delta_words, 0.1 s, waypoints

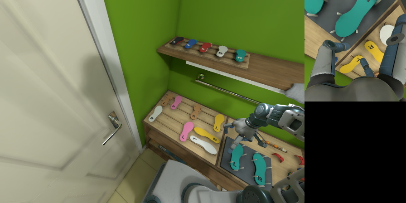R 506 627 246, 2 100 2, -79 0 61, 51, tips 0 -35 157, 124 0 138, 0 35 157, -124 0 138. Base. Camera 1495, 0 77 64, 100 0 0

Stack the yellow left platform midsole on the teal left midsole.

R left 2 down 31 away 88 tipaway 2 tipright 1 open 1t500500500i499500500m500500500r500500500 B500500500
